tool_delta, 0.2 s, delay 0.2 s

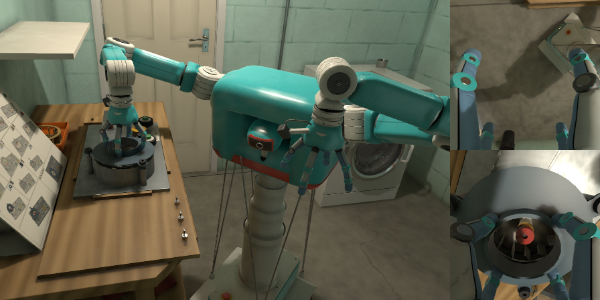R -267 491 917, -2 100 -2, 100 2 -2, 85, tips 0 -50 124, 49 0 123, 0 48 123, -49 0 123. L 218 393 646, 0 100 0, -83 0 55, 126, tips 0 73 123, 73 0 123, 0 -73 123, -73 0 123. Base. Camera 603, 3 47 88, 100 -6 0

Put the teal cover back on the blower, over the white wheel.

R500500502500500500485t500513500i473501495m500475496r527501495 L500500500 B500500500
